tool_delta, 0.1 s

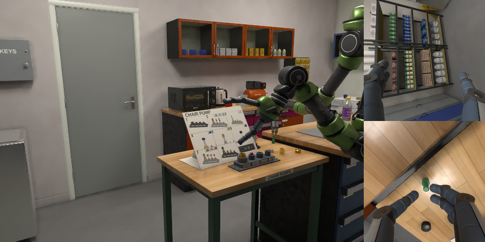R 660 448 1870, 0 100 0, -9 0 -100, 21, tips 0 -19 146, 12 18 146, -12 18 147. L 176 169 870, -94 34 0, 34 94 0, 126, tips 0 75 145, 12 -74 147, -12 -74 147. Base. Camera 537, 0 19 98, 100 2 0

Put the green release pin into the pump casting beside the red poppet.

R500500529500500500499t500500501i500500500m500500499 L500500500500500500500
